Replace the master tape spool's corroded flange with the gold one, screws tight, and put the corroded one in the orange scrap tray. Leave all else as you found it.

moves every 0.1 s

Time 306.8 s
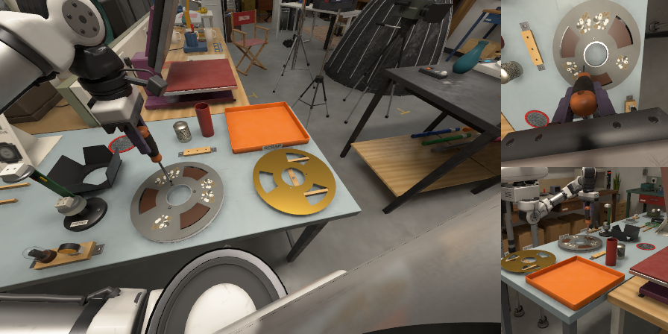C549 R438569326500600500515500401031e410543246

R501500500500558500500e499502501
R500500500500558500500e499503501
R500500501500558500500e501498500
R500500501500558501500e501497500
R501500500500558501500e500499500
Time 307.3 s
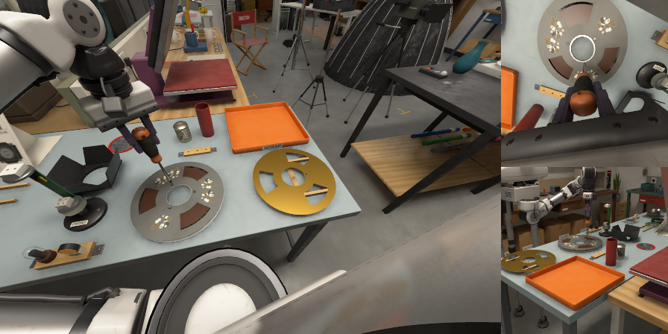C549 R439570326500600500423500436031e410543246

R500501500500554501500e497508504
R500505500499529500500
R500509500500499500500
R500507500500470500500
R500503500500452500500
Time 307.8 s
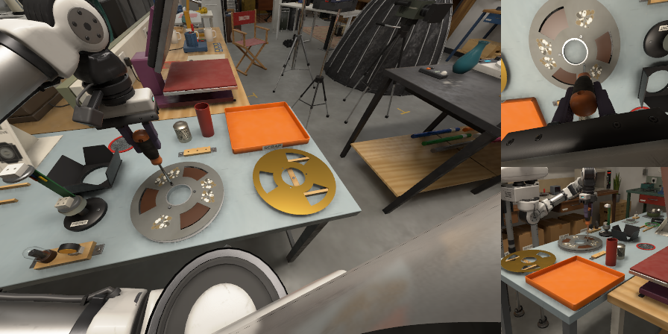C549 R439571326500600501405500469031e410543246

R500503500500443500500
R500502500500441499500e507486493
R500502500500441499500e502496497
R500502500500442499500e499501500
R500502500500442499500e497505500
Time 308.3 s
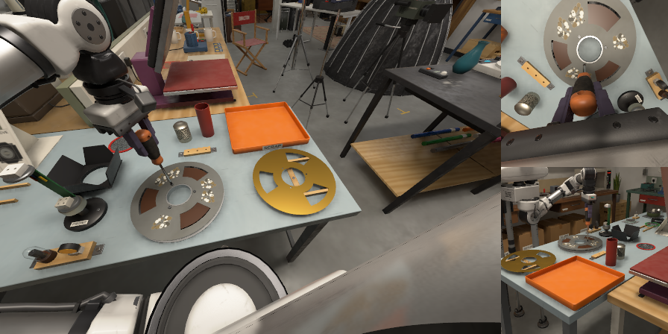C549 R438572326499600500484500401031e413537243

R501502499501441499500e500501498
R501502500501441499500e501499497
R501502500501441499500e499502499
R501502500501441499500e497506501
R501502500501441499500e500501499
